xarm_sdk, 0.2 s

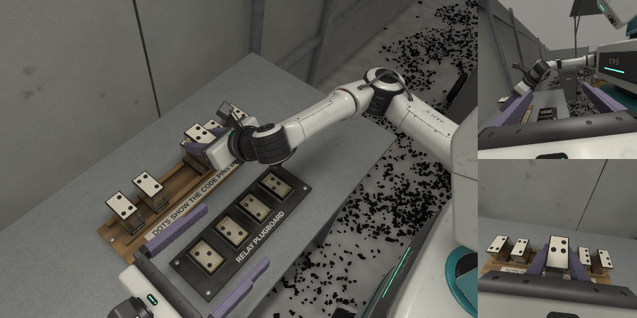R 631 -70 197, 78 -4 -62, -6 -100 0, 44. L 384 114 322, -10 -99 -7, -99 9 5, 128. Base. Camera 232 304 878, 35 -47 -81, -78 -62 2
right.set_servo_cartesian([631.4, -70.0, 196.9, -179.7, -51.6, -3.6])
right.set_gripper_position(290)
left.set_servo_cartesian([384.1, 114.3, 321.9, 144.1, -85.1, -59.5])
left.set_gripper_position(850)
base.move(0.0, 0.0, 0.0)

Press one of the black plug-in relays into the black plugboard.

right.set_servo_cartesian([588.6, -101.5, 187.9, -180.0, -51.3, -3.6])
right.set_gripper_position(229)
left.set_servo_cartesian([384.0, 114.2, 321.9, 144.6, -85.1, -59.9])
base.move(0.0, 0.1, 0.0)
